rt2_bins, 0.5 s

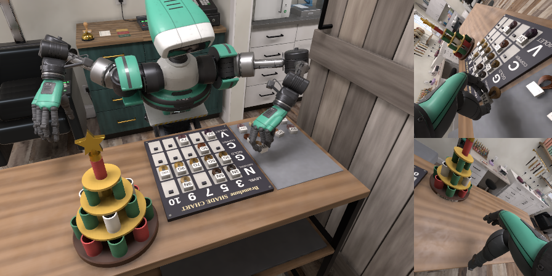R 367 -436 1024, 1 -1 -100, 92 -38 1, 96, tips 15 -12 123, 21 106 124, 4 106 125, -13 107 122, -28 104 102. L 560 153 930, 17 1 -99, -9 100 0, 24, tips 15 -27 124, 24 -67 125, 7 -65 125, -10 -42 56, -22 -42 51. Base. Camera 1183 -271 1503, -75 28 -60, 35 94 0

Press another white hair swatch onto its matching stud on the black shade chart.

0 128 128 128 128 128 128 0 128 128 128 128 128 128 128 128 128 128 128 128 128 128 128 144 32 127 127 127 118 231 128 128 128 128 128 128 128 128 128 128 128 128 128 128 128 128 128 128
